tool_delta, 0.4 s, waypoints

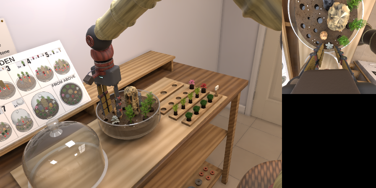R -151 480 713, 0 100 0, 86 0 -52, 41. Camera 644, -5 51 86, 100 9 0

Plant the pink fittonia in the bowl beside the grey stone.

R519512400500500480500
